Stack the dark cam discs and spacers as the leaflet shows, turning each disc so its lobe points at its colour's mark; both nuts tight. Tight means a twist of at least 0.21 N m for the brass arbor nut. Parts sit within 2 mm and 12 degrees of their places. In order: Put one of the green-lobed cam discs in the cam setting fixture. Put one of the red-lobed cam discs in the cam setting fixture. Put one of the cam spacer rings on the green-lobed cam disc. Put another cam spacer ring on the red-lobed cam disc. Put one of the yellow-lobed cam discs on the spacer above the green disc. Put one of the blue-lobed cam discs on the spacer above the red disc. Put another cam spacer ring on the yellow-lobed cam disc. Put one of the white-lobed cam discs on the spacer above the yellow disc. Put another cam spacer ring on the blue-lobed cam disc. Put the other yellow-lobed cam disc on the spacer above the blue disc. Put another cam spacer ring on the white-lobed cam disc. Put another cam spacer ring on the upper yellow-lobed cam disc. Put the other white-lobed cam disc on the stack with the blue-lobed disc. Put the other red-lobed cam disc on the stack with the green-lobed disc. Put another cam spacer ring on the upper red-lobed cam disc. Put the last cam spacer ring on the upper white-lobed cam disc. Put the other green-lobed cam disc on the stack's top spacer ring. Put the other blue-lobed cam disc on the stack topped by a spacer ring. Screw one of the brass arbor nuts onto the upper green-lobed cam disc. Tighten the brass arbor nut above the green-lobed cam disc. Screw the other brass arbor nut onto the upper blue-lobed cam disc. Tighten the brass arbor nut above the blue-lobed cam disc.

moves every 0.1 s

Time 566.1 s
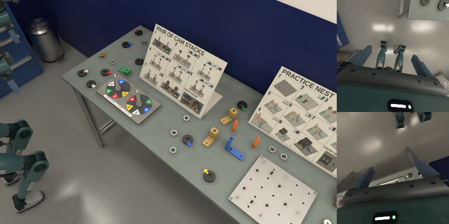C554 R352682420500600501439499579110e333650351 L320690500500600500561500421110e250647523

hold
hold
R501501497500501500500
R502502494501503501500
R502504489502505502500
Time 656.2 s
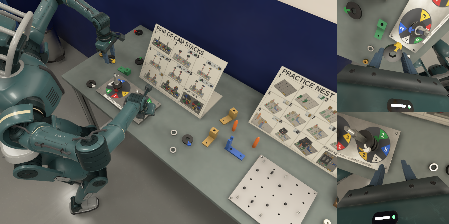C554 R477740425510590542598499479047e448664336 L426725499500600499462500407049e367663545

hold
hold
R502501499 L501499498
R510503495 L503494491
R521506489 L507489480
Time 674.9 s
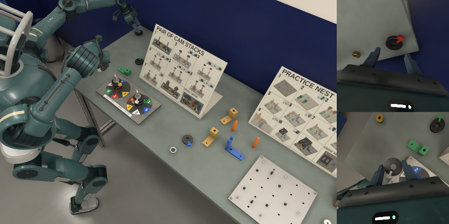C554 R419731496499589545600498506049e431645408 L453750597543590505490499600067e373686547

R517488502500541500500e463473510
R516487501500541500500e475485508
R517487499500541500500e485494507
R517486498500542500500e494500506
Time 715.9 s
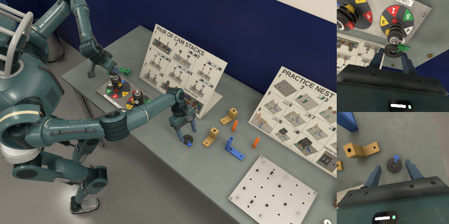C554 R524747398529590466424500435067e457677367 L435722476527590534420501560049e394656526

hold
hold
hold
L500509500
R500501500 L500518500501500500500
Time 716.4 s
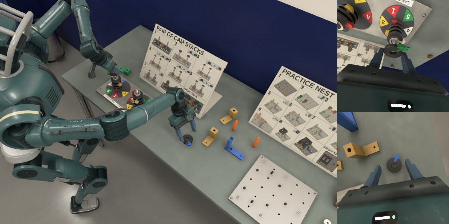C554 R524747398529590466424500435067e457677367 L435725476526590534420501560049e395657526

R500510499 L500519500
R500519498 L500513500
R500520499 L500510500
R500515500500500500472 L499509500
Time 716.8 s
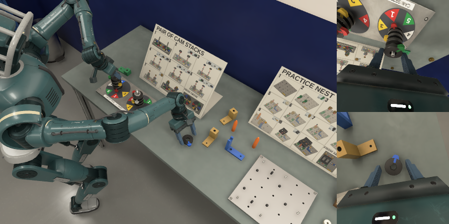C554 R524754398529590466424500435066e458680367 L435731476526590535420500560049e397660525

R500507500
hold
L500500500
hold
hold
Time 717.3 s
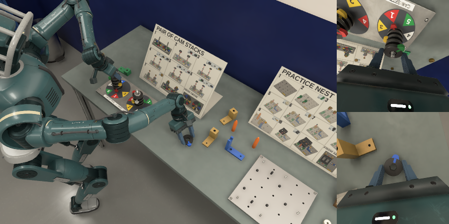C554 R524755398529590466424500435049e458681367 L435731476527590535420500560049e397661525

hold
hold
L500501500500500500511
hold
hold
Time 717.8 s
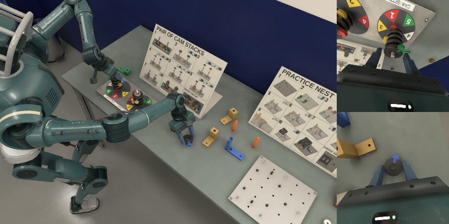C554 R524755398529590466424500435049e458681367 L435732476527590535420500560060e397661525

hold
R500494500 L499494500
R500483500 L499484500500499500500
R498467502500499499500 L498477504499497500500
R495452504500497500500 L495477511499493500500e486487507
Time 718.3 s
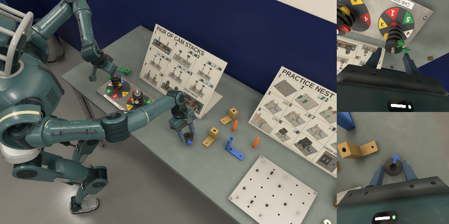C554 R524749398529589466424500435049e457678366 L435726477526590535419500559060e395659526

R489445510500494500500 L490482521498486501500
R481445517500492500500 L485490529497478502500
R472452524500489500500 L483498534496470502487
R464459531500487500500 L483504535495465502500
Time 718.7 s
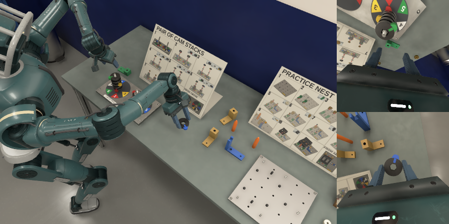C554 R517727405533590470432501426049e454665362 L429721488514592537405501533054e387657532

R458468536499485500500e490474501 L484507532494462501500
R454476539499484501500e491477506 L486509530494460500500e479509517
R452484541500483501500 L487510527494460499500e479509516
R451490542500483500500 L488509525494461498500e477511517
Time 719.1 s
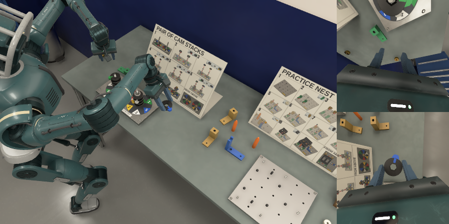C554 R498716420539590478451500413049e451656363 L423725500494595530403501476047e378661540

R451495543500485500500 L488510524494461498500e475512517
R450500543500487501500 L488510524494460497500e473512516
R452506541500489501500 L488510524495460496500e470512515
R455511538500491500500 L488511523496461495500
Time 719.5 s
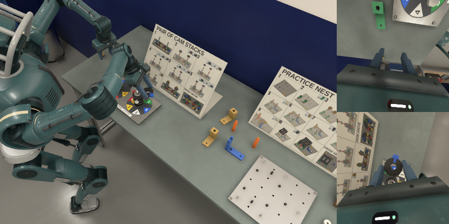C554 R478716438542589486469500405049e449652373 L418729510485598515432500427047e367667547

R464513531500494500500 L489511523497461494500
R475513522 L489512524497461494500
R486510512 L488513524498461494500
L487514525499461494500
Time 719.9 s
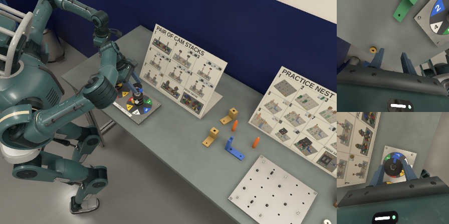C554 R467721448543589488474499403049e448653383 L413734520488599502482500402047e352674552

L487515527500460494500
L485517530501460493500
L484520533502464494500
L483522534502470495500
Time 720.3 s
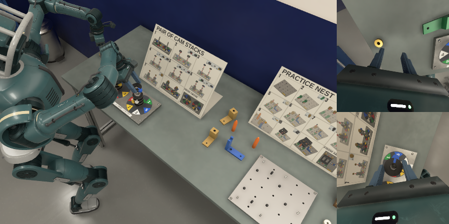C554 R466721448543589488474500403049e448653383 L407741533497600499537500407047e336682553

R500500500 L486521530502479497500
L489518523501488499500
L493511514
L497505506500499500500
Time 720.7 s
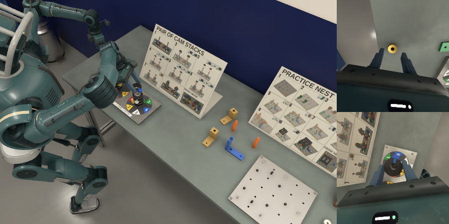C554 R466721449543589488474500403049e448653383 L402749542500600500556500417047e328687552

hold
L500500500
hold
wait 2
R500509500
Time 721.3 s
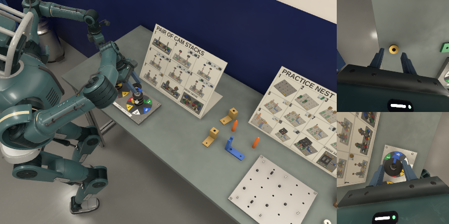C554 R466721448543589488474500403049e448653383 L402749543500600500556500417047e328687552

R500518501 L500501500
R500519501 L501511499501500499500
R500513500501499500500 L502520498
R500509500 L501520498
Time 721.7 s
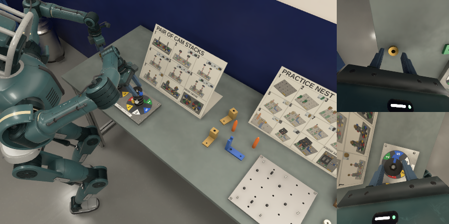C554 R467728449543589489474500403049e449656384 L402753542501600501556500417047e328687552

R500508500 L500515499500500500470
R500505500
R500502500 L500503501
hold
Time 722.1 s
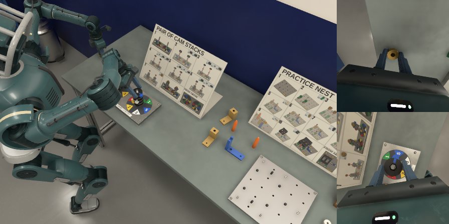C554 R467730449543589489475500403049e450658384 L402757542501600501556500417029e329687552

L500500500
hold
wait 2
R500501500500500500511
hold
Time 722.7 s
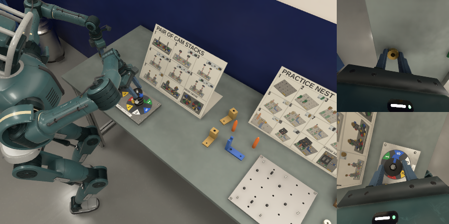C554 R467730449543589489475500403049e450658384 L402757542501600501556500417028e329687552

hold
hold
R500493500 L500494500
R500481499 L500484500
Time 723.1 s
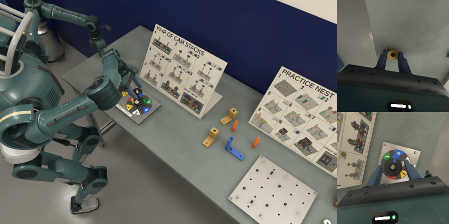C554 R467730449543589489475500403060e450657384 L402757542501600501556500417028e329687552

R502472494 L501469498500498500500
R505470486 L502455495500494500500
R509474473 L506449488500489500500
R514482458 L509451479500484500500e514484501
